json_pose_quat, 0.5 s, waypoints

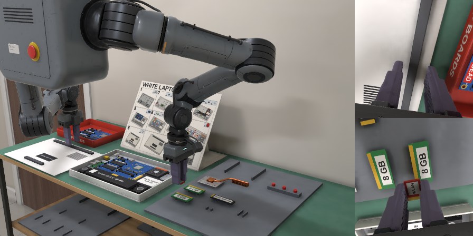R 281 -206 72, 0 0 -100, -100 -3 0, 21. L 345 433 43, 0 1 -100, 100 0 0, 32. Base. Camera -691 -1025 671, 73 62 -30, 64 -77 -2
{"right": {"position": [0.281, -0.206, 0.072], "rotation": [0.000, -0.717, 0.698, -0.001], "gripper": 0.021}, "left": {"position": [0.345, 0.433, 0.043], "rotation": [0.004, -0.706, -0.708, -0.001], "gripper": 0.032}, "base": [0.000, 0.000, 0.000]}

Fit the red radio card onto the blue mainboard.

{"right": {"position": [0.317, -0.016, 0.072], "gripper": 0.000}, "left": {"rotation": [0.003, -0.707, -0.708, -0.001]}}
